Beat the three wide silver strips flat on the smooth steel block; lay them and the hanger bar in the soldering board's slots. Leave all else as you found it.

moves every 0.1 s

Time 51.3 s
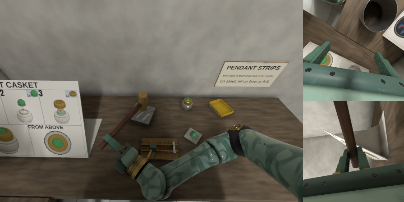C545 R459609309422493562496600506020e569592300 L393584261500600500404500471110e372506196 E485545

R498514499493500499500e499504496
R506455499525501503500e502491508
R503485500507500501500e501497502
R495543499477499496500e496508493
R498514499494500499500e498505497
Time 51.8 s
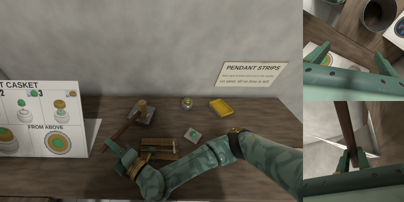C545 R458614309421500562498600497021e568594299 L393584261500600500404500471110e372506196 E485545

R506456498525501504500e502492508
R503485500506500501500e501497502
R494543500476499496500e497508492
R498515499493500499500e498504496
R506455498525501504500e501491508
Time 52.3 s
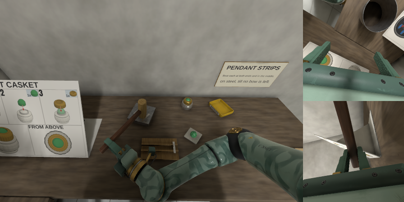C545 R459608309422492562496600508020e569594298 L394584261500600500404500471110e372506196 E485545

R503485500507500501500e501497502
R495544500477499496500e497508493
R498514499493500499500e498505497
R509448501529502503500e504488511
R519448518529504499500e515478516
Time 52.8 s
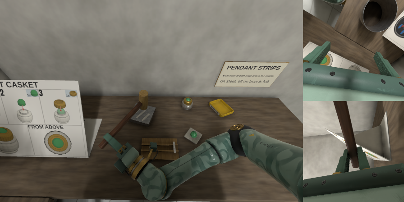C545 R461600309423482561495597523020e569592300 L394584261500600500404500471110e372506195 E485545

R524486536512505490500e522476515
R526511547501507485500e525477512
R527516549499508483500e522477511
R528515548499509483500e519476510
R528515547499509482500e516476509
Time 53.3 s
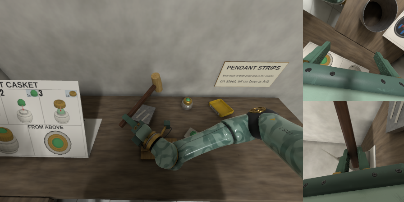C545 R475606334429502570524594522020e581580307 L394584261500600500404500471110e372506196 E485545

R528516547499509482500e513477508
R526515545499508484500e510480508
R517509528499505490500
R507502510
hold
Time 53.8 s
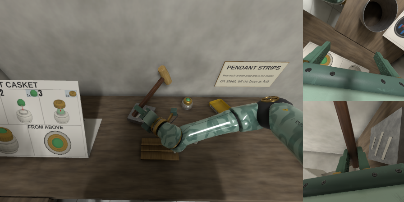C545 R484611348437516576543589517020e585571309 L394584261500600500404500471110e372506195 E485545

hold
R485493486503497506500
R470487473504494512500
R462483465503492516500e478520496
R463483465503491516500e477518496
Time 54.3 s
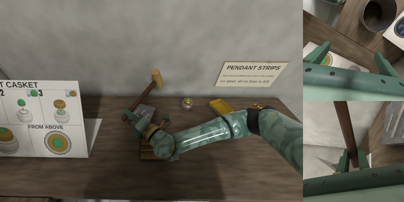C545 R472606338429502571525594522020e580577308 L394584261500600500404500471110e372506196 E485545

R464483465503491516500e475518495
R465484465503492516500e473519494
R465483465503492516500e470518493
R466491468500492515500e470518491
R473532482479495506500e477518488
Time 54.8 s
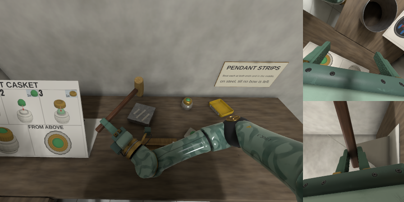C545 R454600321423481560494597523020e565587305 L394584261500600500404500471110e372506196 E485545

R482563496464498496500e486515488
R497517499491500497500e498504497
R508458497524501503500e505492507
R504486499507500501500e503497502
R494542502477499496500e496506495
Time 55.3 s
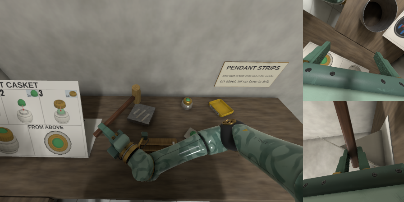C545 R451609321422493562496600507020e562589303 L393584261500600500404500471110e372506196 E485545

R498513500494500499500e499503498
R507458497525501503500e505493506
R504485500507501501500e503497502
R495541502476500496500e496506495
R498512500493500499500e499503498
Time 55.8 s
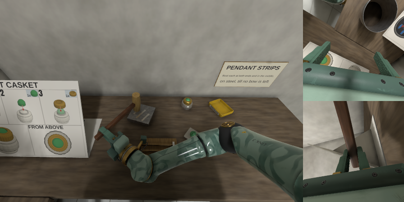C545 R451614321422500562498600497021e562591302 L394584261500600500404500471110e372506196 E485545

R506456496525500503500e505492506
R503486499507500501500e502498502
R494541501477500496500e495507494
R498514500493500499500e498504497
R507457497525500504500e504492506
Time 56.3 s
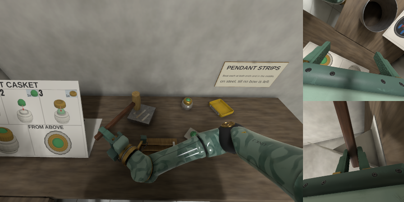C545 R452608320422493562497600508020e562591302 L394584261500600500404500471110e372506195 E485545

R503485499507500502500e502498502
R494541501477500496500e494507495
R497514499493500499500e498504497
R506458496525501503500e504492506
R503485499507500501500e502497502
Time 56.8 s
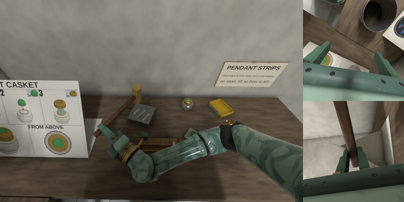C545 R452602320422484561495598519020e563590303 L394584261500600500404500471110e372506196 E485545

R494541502477499496500e496506495
R497514500493500499500e498504497
R507457496525501503500e504493506
R503485499507500501500e502498502
R494542502476499496500e495507494
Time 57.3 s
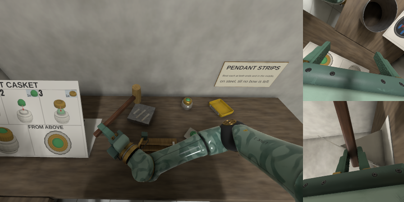C545 R451608321422493562497600507020e562590303 L393584261500600500404500471110e372506196 E485545

R497514500493500499500e498504497
R507457496525501504500e503493506
R503486499506500502500e501498502
R496542501476499496500e497506494
R512513497493500499500e511503496
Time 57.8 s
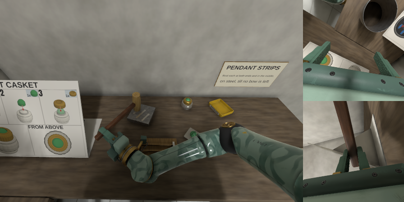C545 R451612320421498562497600500020e562591302 L393584261500600500404500471110e372506196 E485545

R532457492525501503500e528491504
R524486495507501501500e521496501
R503541500477500497500e502505495
R498514499493500500500e499504497
R506456497525500503500e505493506
